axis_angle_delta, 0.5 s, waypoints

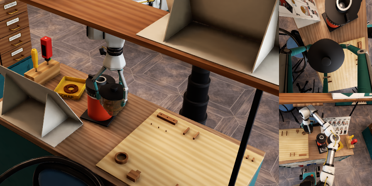R 652 -104 1082, 1 0 -100, -69 72 -1, 104, tips 0 -58 199, 51 30 199, -51 30 199. Base. Camera 1653 625 1991, -70 -42 -58, -55 83 6

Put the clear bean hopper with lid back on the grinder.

position: -7.9 -11.0 5.9; rotation: 0.01 0.05 -1.00 10.4; gripper: 8.9; thumb: 0.0 2.3 -0.1; index: -2.9 -1.8 -0.3; middle: 3.0 -2.0 -0.4
base: 0.0 0.0 0.0
